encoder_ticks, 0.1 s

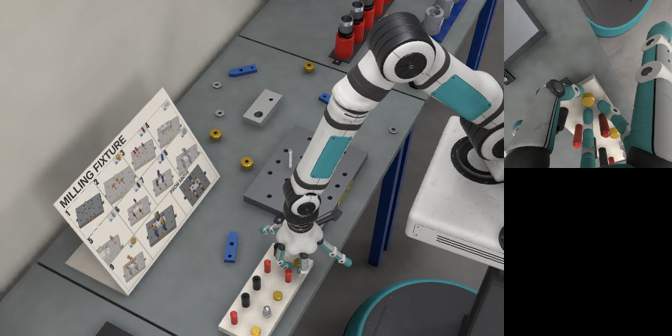R joints -38 37 124 0 19 -51, 388 257 37, 0 0 -100, 1 100 0, 33, tips 0 -24 146, 111 -36 131, 14 20 147, -14 20 147, -111 -36 131. Torso joints 772. Base. Camera 43 1153 1497, 30 -58 -76, -90 -43 -2
1615,2467,3457,2044,2266,1466,33,0,-24,146,111,-36,131,14,20,147,-14,20,147,-111,-36,131,772,0,0,2048

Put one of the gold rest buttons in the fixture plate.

1615,2467,3457,2044,2266,1466,25,0,-19,146,113,-37,129,11,16,147,-11,16,147,-113,-37,129,772,0,0,2048
